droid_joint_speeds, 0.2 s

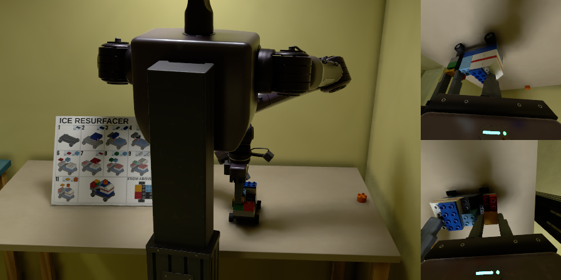R joints 78 23 -118 129 -71 -28 100, 223 -80 96, 0 0 -100, -100 -8 0, 31. L joints 80 23 -114 104 -35 3 55, 330 -83 116, -20 -54 -81, 94 -35 0, 0. Torso joints 810. Base. Camera -1221 -322 852, 91 21 -36, 22 -97 0

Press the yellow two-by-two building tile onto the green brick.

[-0.03, 0.00, -0.02, -0.02, 0.02, -0.03, -0.02, 0.84, 0.00, 0.00, 0.00, 0.00, 0.00, 0.00, 0.00, 1.00, 0.000, 0.000, 0.000, 0.00]
